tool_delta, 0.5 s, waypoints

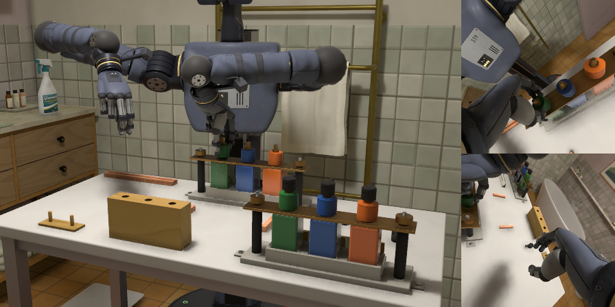R -259 235 1229, 0 100 0, 39 0 -92, 39, tips 15 20 124, 24 73 125, 6 74 126, -10 41 66, -22 39 60. L -19 290 1260, -2 100 1, -43 0 -90, 27, tips 13 -25 124, 24 -67 125, 6 -66 124, -10 -43 56, -22 -42 51. Base. Camera 1277, 0 24 97, 100 0 0

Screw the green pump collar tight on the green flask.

R501500500500500500501t500500500i500500500m500500500r500500500l500500499 L503499500500502545485t505479494i499509497m500508498r500500500l500500500 B500500500
